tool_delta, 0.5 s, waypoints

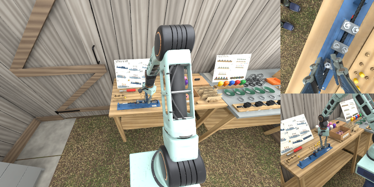R 68 645 523, 0 100 1, -72 0 69, 18. Base. Camera 725, 0 73 69, 100 0 0

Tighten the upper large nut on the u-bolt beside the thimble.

R495492500500500379499
